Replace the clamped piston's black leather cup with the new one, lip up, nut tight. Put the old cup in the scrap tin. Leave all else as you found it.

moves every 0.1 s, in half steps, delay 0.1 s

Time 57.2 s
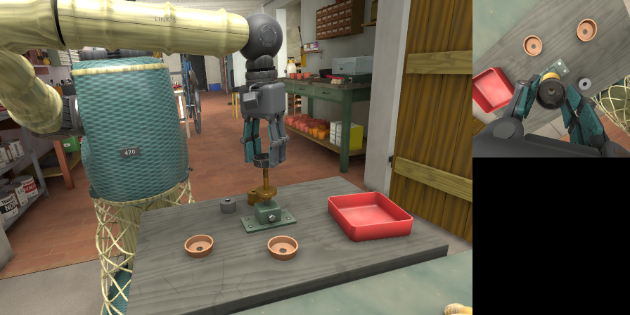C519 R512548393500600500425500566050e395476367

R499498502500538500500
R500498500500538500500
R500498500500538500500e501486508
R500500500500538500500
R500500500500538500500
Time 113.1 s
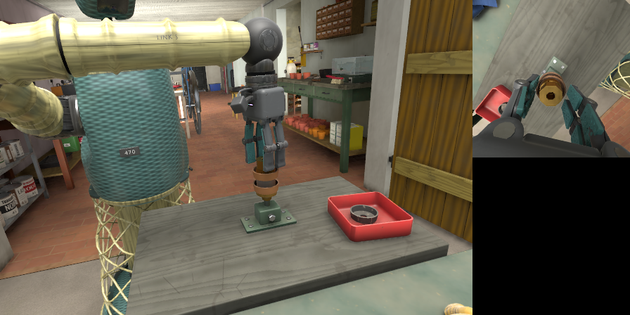C519 R512549393500600500440500580054e396490361

R499500502500394500500e502530491
R500500500500394500500e504528493
R500500500500396500500e505528494
R502500501500396500500e507526495
R500502500500396500500e502526494
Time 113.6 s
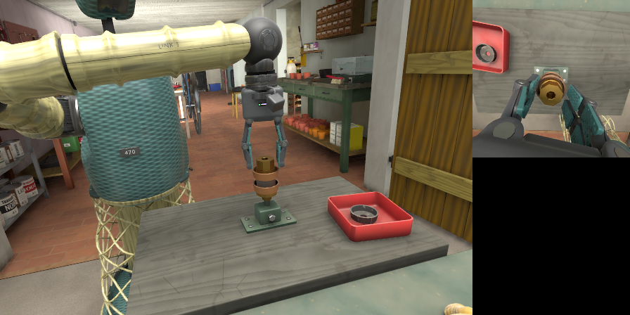C519 R512549393500600500400500493054e397498359

R500500500500398500500e504522495
R499500502500398500500e505522497
R500500500499398502500e507522498
R500500500499410502500
R500500500502442501500
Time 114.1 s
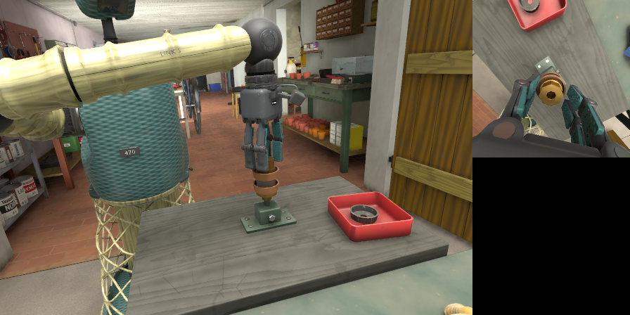C519 R512549393500600500448500414054e398505358

R500500500500472500500e501508498
R500500500500490500500
hold
hold
R500500503500500500460
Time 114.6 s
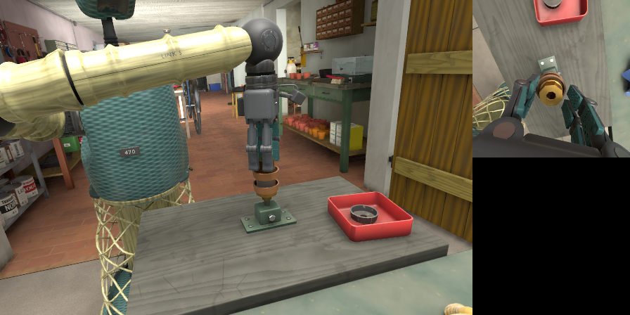C519 R512550393500600500467500406054e398507357

R500500500500500500460
R500500500500500500460
R500498500500500500490
R500498500500514500490
R500498500500552500490e499492502
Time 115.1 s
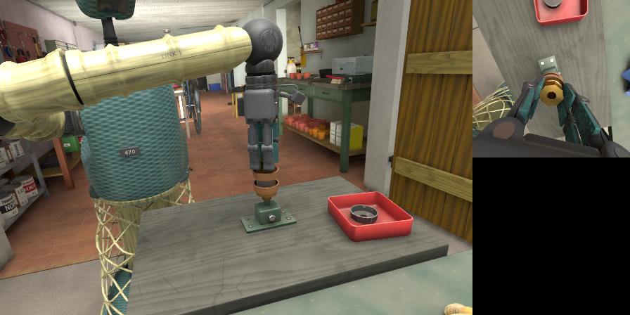C519 R512550393500600500465500406036e398506358

R500498500500584500500e496486502
R500498500498598499500e493480502
R500498500498600499500e495478503
R500498500498602499500e496476505
R500498500498604499500e496474505
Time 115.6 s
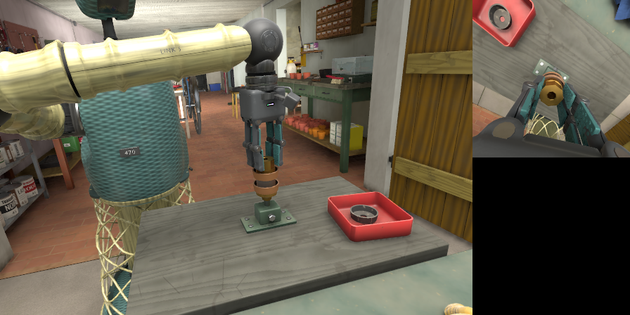C519 R512550393500600500408500460036e397502358

R500498500498606499500e498472506
R498498499498606499500e495470506
R498498499498606499500e495470506
R497498500498606499500e496470507
R497498500498606499500
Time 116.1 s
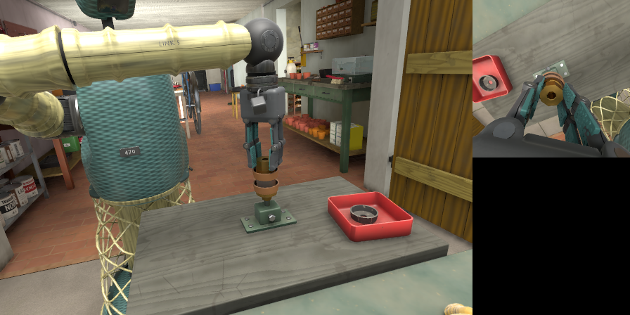C519 R512550393500600501417500555036e397496360

R497498500497606500500e498464511
R497498500497606500500
R497498500497606500500e497464513
R496498502499606502500
R497498503499604502500e498462514
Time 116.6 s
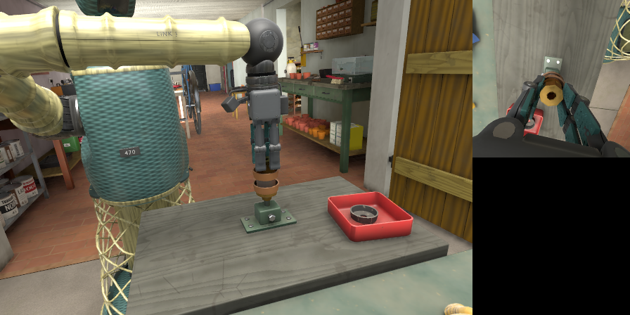C519 R512550393500600501502499600036e396487362

R497498503499604502500e500464516
R497498503499606502500e500460518
R497498503499606502500e500456521
R497498503499606502500e502452525
R499498504499606502500e503454527
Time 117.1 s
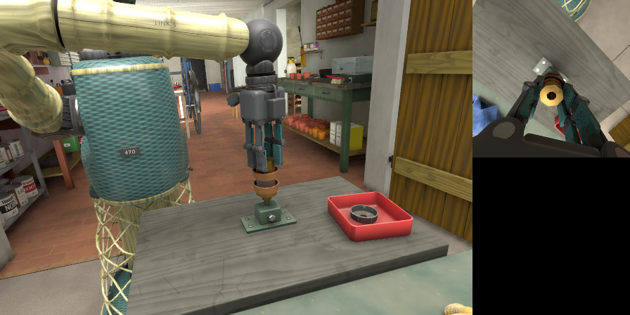C519 R512550393501600500585499553036e395476367

R499498504499608502500
R499498504500610500500e505448534
R499498504500610500500e507452535
R499498504500610500500e509450539
R500498506500610500500e510448543
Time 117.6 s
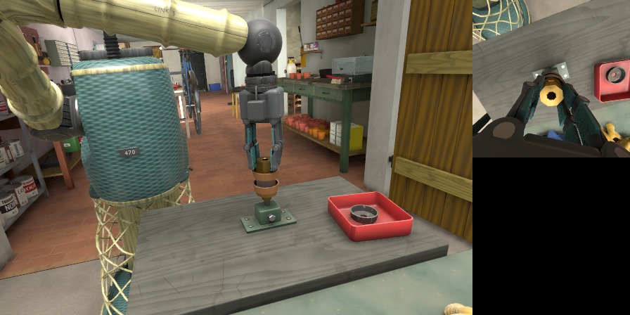C519 R512550392501600500589500455036e396463375

R500498506500604500500
R502498504500572500500
R502498504499536502500
hold
R502498504500502500500
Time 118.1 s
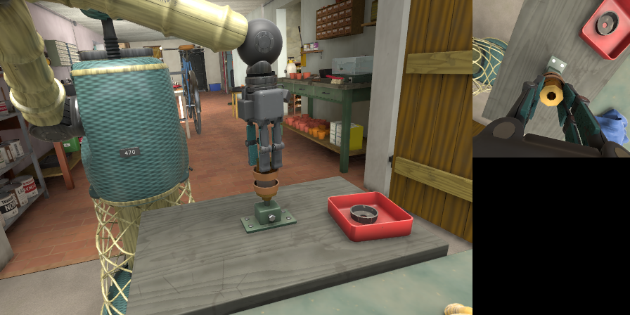C519 R512550393500600500543500410035e398452385

hold
hold
R502498504500500500518
hold
hold
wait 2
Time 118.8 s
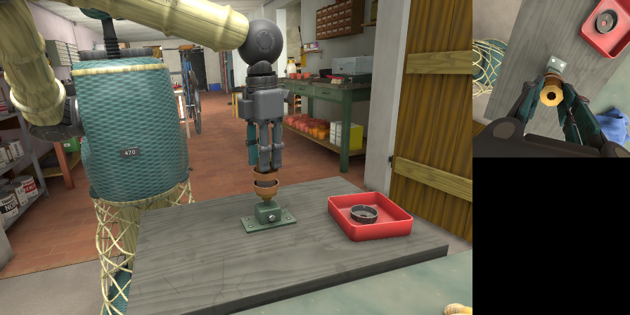C519 R512550393499600500541500409035e399452385

hold
hold
hold
R500500500501474498500
R500500500500430500500
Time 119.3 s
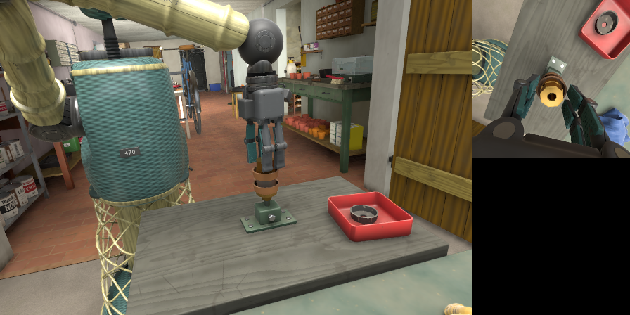C519 R512550393500600500544500410054e399452385

R498500499500400500500e490544457
R500500500500390500500e489556451
R500500500500388500500e491554455
R500500500500390500500e496552462
R500500500500390500500e497550466
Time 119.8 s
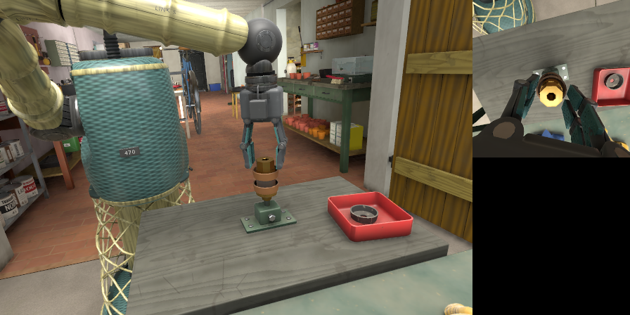C519 R512550393500600500599500484054e396463375

R498502499500390503500e498550469
R500500500499390502500
R500500503500392500500e500544476
R500500503502394501500e500548476
R498502499502394501500e501546480
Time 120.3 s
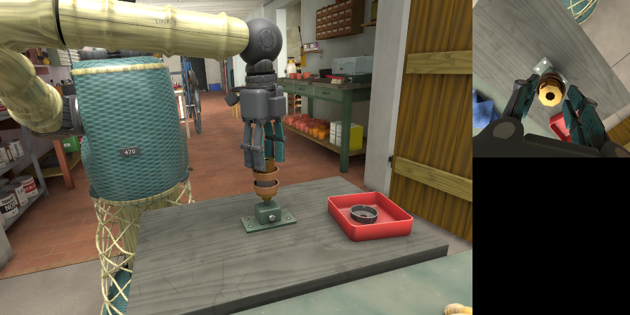C519 R512550393500600500565500576054e395475367

R501502498500396500500e502540483
R502500501500396500500e500538484
R500500500500394500500e503534487
R500500500500394500500e499536486
R500498500500394500500e502534489
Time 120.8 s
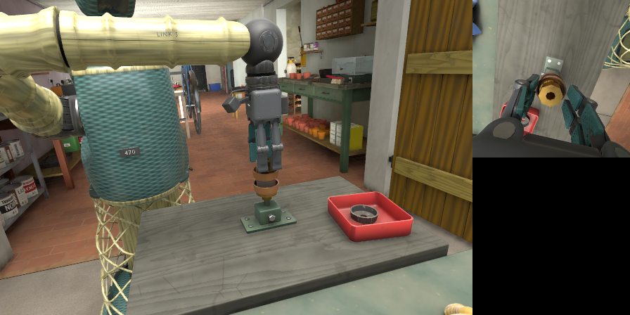C519 R512550393500600500472500596054e396487362

R499500502499394502500e503532490
R500500500500396500500e502528491
R500502500500396500500e502530491
R500500500500394500500e504532493
R500500500500394500500e505528494
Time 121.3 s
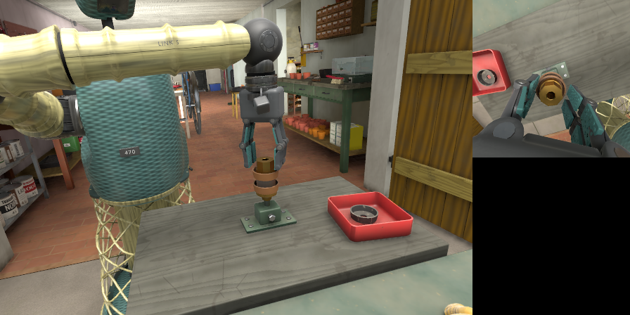C519 R512550393500600500404500529054e396495360

R500500500500394500500e505528494
R499500502500396500500
R500500500500398500500e504524495
R500500500500400500500e504526495
R500502500499400502500e507522498
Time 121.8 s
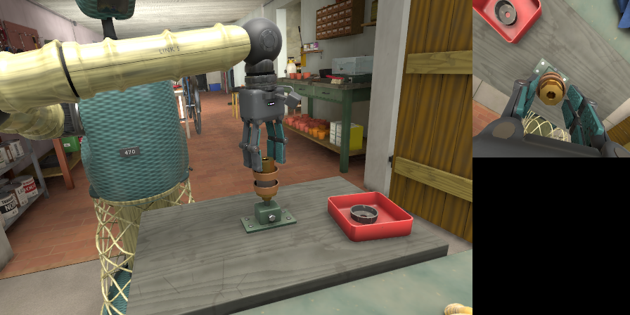C519 R512550393500600500423501436054e397502358

R500498500499416502500
R500500503500448500500
R499500502500476500500e501508498
R500500500502492501500
hold
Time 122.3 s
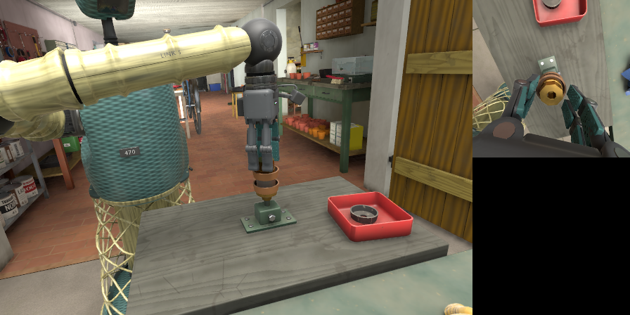C519 R512550393500600500466500406054e398506358

R502500501500500500500
R499500502498500499460
R500500500500500500460
R500500500500500500460
R500500500500500500490
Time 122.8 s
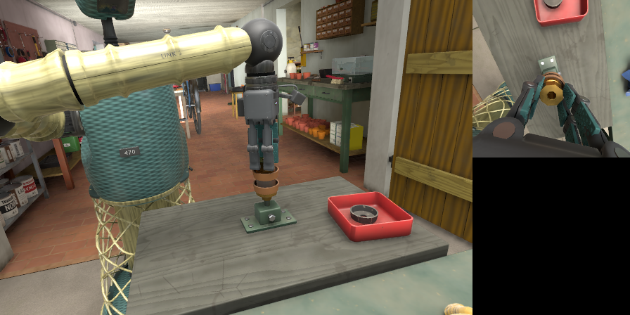C519 R512550393500600500467500406036e398506358

R500500500500520500490
R500500500500560500490e499490502
R500500500500590500500e500486503
R500500500500598500500e497480503
R500500500498600499500e496476505
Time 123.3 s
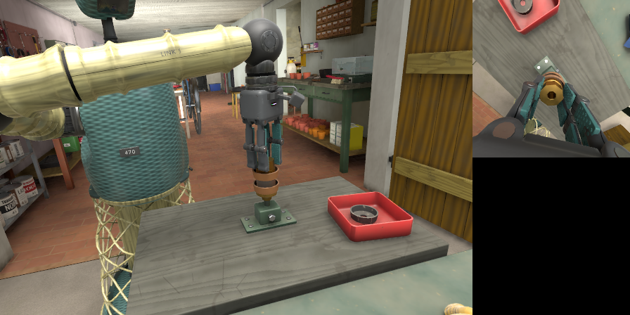C519 R512550393500600500427500432036e398504358

R500500500498604499500e496476505
R500500500500606500500e496476505
R500500500500606500500e498474506
R498500499498606499500e495472506
R498500499498604499500e496470507
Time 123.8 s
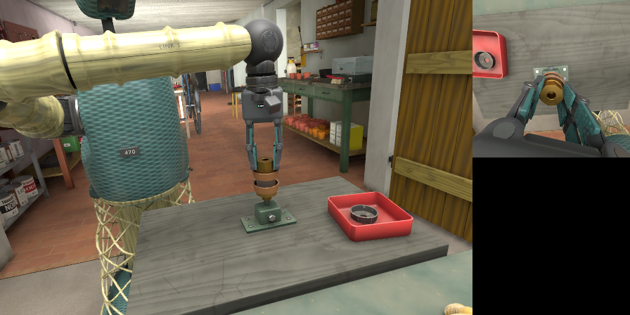C519 R512550393500600501403500523036e397498359

R497500500497606500500e493468508
R497500500497606500500e499468510
R497500500498606499500
R497500500498606499500e495462512
R497500500499604502500e500466513
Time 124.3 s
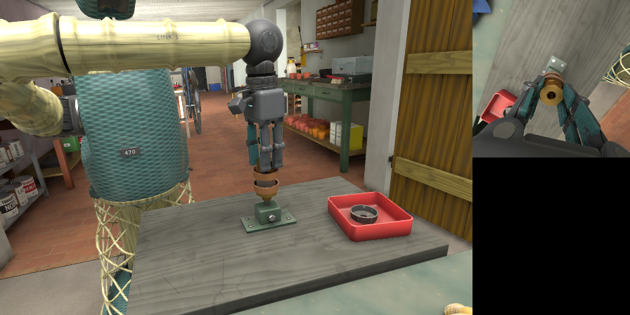C519 R512550393501600501466500594036e396489361

R496500502499606502500e500462516
R497498503499606502500e501460517
R497498503499606502500e502458520
R497498503499606502500e503456521
R497498503499604502500e502456523
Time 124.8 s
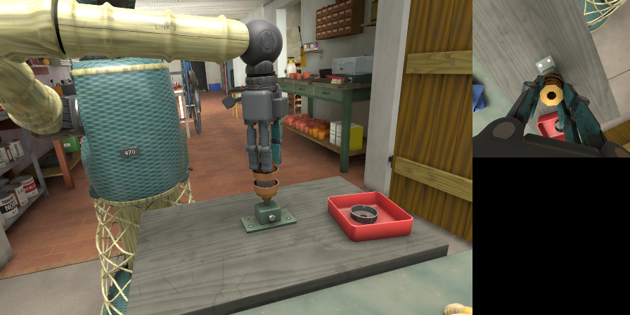C519 R512550393501600500561499579036e395480365

R497498503499604502500e505454525
R499498504500606500500
R499498504500608500500e505450531
R499498504500610500500e507454532
R499498504500612500500e508452536
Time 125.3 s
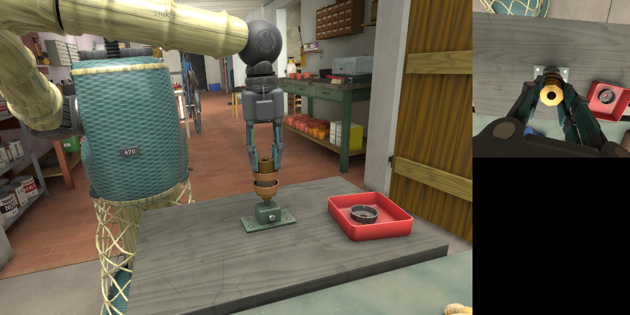C519 R512550392501600500600499491036e396467372

R500498506500610500500
R500498506500610500500e512446544
R502498504500600500500
R502498504500566500500
R502498504500532500500e508474528
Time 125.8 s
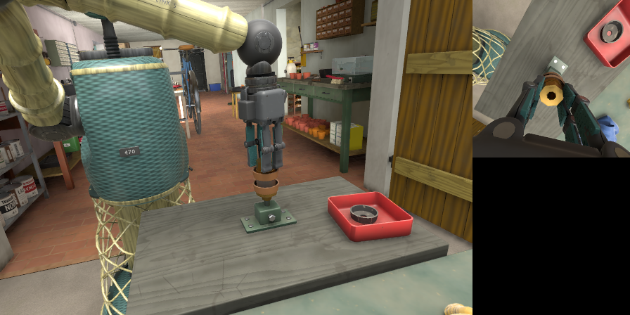C519 R512550393500600500549500413035e398454382

R502498504500512500500
hold
hold
R502498504500498500518
hold
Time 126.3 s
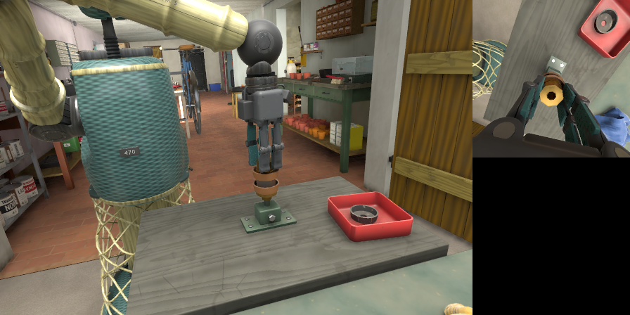C519 R512550393500600500541500409035e399451386

hold
hold
R498500499500486500500
R500500500500444500500e492526475
R500500500500406500500e490544457
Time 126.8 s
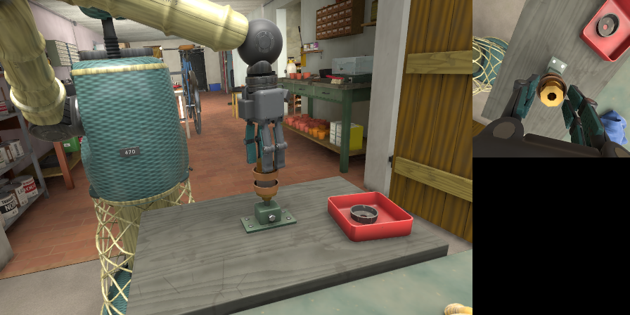C519 R512550393500600500550500413054e399451386

R500502500500392500500e489552454
R500500500500390500500e491552455
R500500500500388500500e493554459
R500500500500390500500e496550465
R500502500499390502500e498550469
